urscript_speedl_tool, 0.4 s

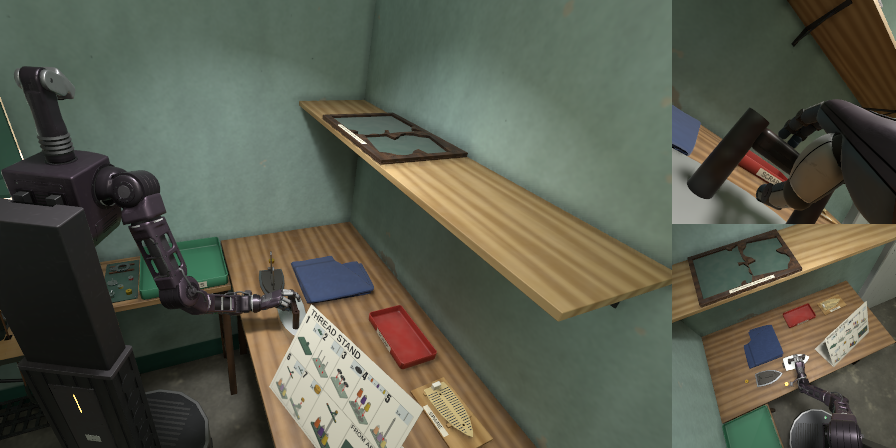R -85 958 1011, 79 59 16, 58 -81 8, 50, tips 12 11 105, 19 75 105, 4 73 105, -8 34 56, -18 33 50. Base. Camera 1048, 4 51 86, 100 -8 0

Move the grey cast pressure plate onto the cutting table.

speedl(in_tool([0.102, 0.030, -0.102, 0.47, -0.01, -0.03]), a=5)
rq_move(108)
set_thumb([0.000, 0.000, 0.000])
set_index([0.001, -0.013, 0.000])
set_middle([0.001, -0.005, 0.000])
set_ring([0.000, 0.000, 0.000])
set_little([0.000, 0.000, 0.000])
set_base([0.000, 0.000, 0.000])
